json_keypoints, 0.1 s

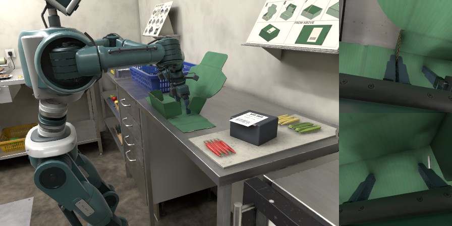R 524 26 16, 16 0 -99, -2 -100 0, 96. L 544 178 75, 40 -1 -92, -5 -100 -1, 3. Base. Camera 34 -1045 402, 34 88 -33, 92 -38 -4
{"right": {"points": [504.4, 25.9, 134.6, 524.8, 83.7, 16.2, 522.8, -32.2, 16.0]}, "left": {"points": [496.6, 179.2, 185.5, 543.6, 166.6, 75.2, 544.8, 189.9, 75.5]}, "base": [0.0, 0.0, 0.000]}

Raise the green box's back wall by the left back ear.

{"right": {"points": [506.3, 23.1, 122.7, 527.0, 81.7, 4.8, 524.1, -34.2, 3.7]}, "left": {"points": [477.9, 178.7, 161.2, 527.5, 164.0, 52.3, 529.2, 188.0, 52.5]}, "base": [-0.2, -0.2, 0.000]}
